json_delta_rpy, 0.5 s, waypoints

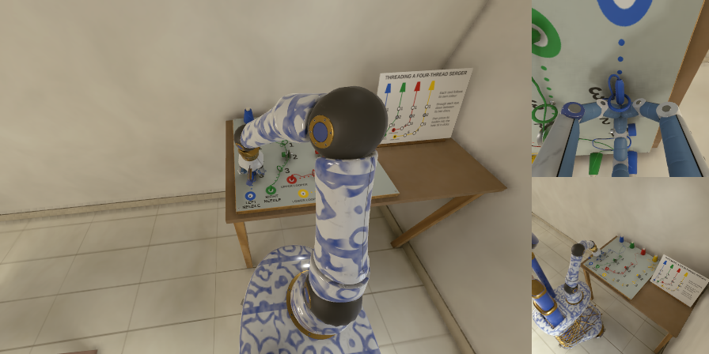R 526 137 799, 35 -4 -94, 58 79 18, 0, tips 0 -7 133, 7 4 133, -6 4 133. Base. Head -6 51. Camera 16 142 1386, 62 -7 -78, -11 -99 0

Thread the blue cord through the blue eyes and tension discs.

{"arm": {"position": {"x": -0.5, "y": 0.3, "z": 0.3}, "grip": 0.08, "thumb": {"thumb_x": 0.0, "thumb_y": -7.2, "thumb_z": -0.9}, "index": {"index_x": 5.0, "index_y": 3.1, "index_z": -0.9}, "middle": {"middle_x": -6.2, "middle_y": 3.1, "middle_z": -0.8}}, "base": {"forward": -0.2, "left": 0.0, "turn_left": 0.0}, "head": {"pan": 0.1, "tilt": 0.0}}
